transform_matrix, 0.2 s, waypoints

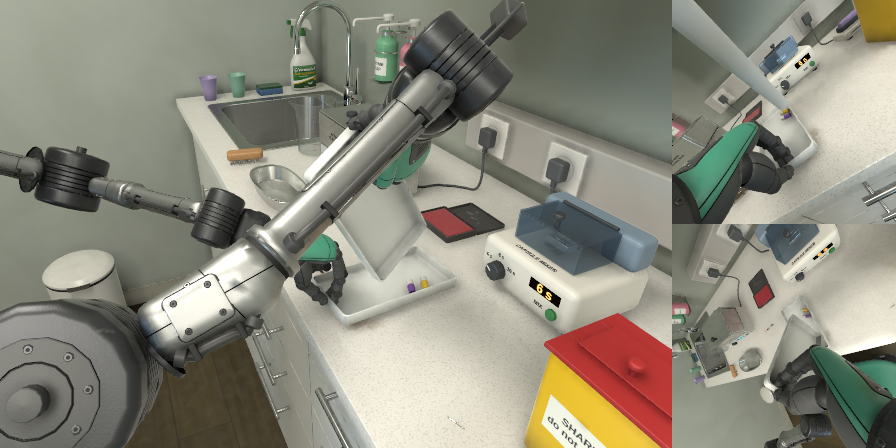R 617 -44 307, -22 97 -12, 46 0 -89, 0, tips 15 40 124, 24 52 126, 6 53 124, -10 43 56, -22 42 51. L 592 5 28, 23 2 -97, -97 0 -23, 0, tips 15 -40 123, 23 -53 125, 8 -51 125, -10 -43 56, -22 -42 51. Camera 370 -528 491, 35 79 -50, 91 -41 -1
right matrix: 0.862 0.456 -0.224 0.617 0.253 -0.002 0.968 -0.044 0.440 -0.890 -0.117 0.307; gripper: 0.000; thumb: 0.015 0.040 0.124; index: 0.024 0.052 0.126; middle: 0.006 0.053 0.124; ring: -0.010 0.043 0.056; little: -0.022 0.042 0.051
left matrix: 0.002 -0.974 0.226 0.592 -1.000 0.002 0.017 0.005 -0.017 -0.226 -0.974 0.028; gripper: 0.000; thumb: 0.015 -0.040 0.123; index: 0.023 -0.053 0.125; middle: 0.008 -0.051 0.125; ring: -0.010 -0.043 0.056; little: -0.022 -0.042 0.051

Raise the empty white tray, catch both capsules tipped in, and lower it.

right matrix: 0.833 0.492 -0.251 0.613 0.319 -0.059 0.946 -0.040 0.451 -0.868 -0.207 0.300; thumb: 0.024 0.069 0.111; index: 0.018 0.033 0.117; middle: 0.006 0.044 0.121; ring: -0.011 0.042 0.056; little: -0.021 0.042 0.051
left matrix: 0.019 -0.974 0.225 0.593 -1.000 -0.015 0.021 0.005 -0.017 -0.225 -0.974 0.023; thumb: 0.017 -0.061 0.114; index: 0.021 -0.043 0.121; middle: 0.005 -0.035 0.115; ring: -0.010 -0.043 0.055
